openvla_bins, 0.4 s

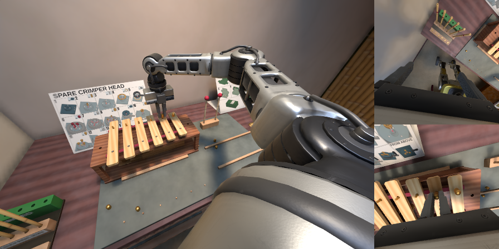R -113 -47 563, 0 77 64, 92 -25 31, 13. L -440 92 -5, 0 76 65, 70 -46 55, 110. Base. Head -46 40. Camera 521, 0 -76 -64

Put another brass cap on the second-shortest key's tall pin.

128 133 132 128 128 128 0 128 128 128 128 128 128 255 128 128 128 128 128
